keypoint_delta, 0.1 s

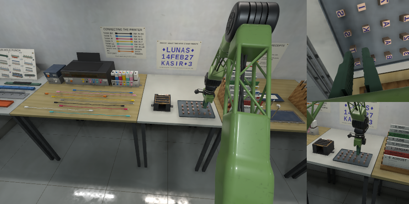R 379 730 807, 0 100 0, 6 0 100, 17. Base. Camera 794, 0 64 77, 100 0 0

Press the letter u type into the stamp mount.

R536517486500500500500500500
